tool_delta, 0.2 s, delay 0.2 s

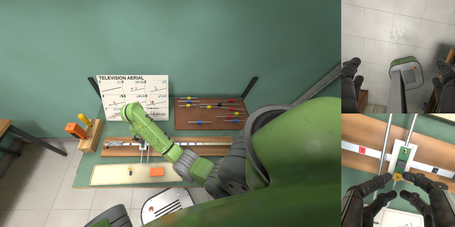R -160 697 332, -2 100 7, -95 0 -30, 19, tips 18 -18 146, 18 17 146, -18 10 144, -18 -10 144. L -484 640 -311, 0 100 0, -15 0 99, 126, tips 18 74 147, 18 -74 147, -18 -74 147, -18 74 147. Base. Head -25 55. Camera 774, 0 82 57, 100 0 0

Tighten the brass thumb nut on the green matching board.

R499500500500500500495t501504500i500497500m500502503r500497503 L500500500 B500500500
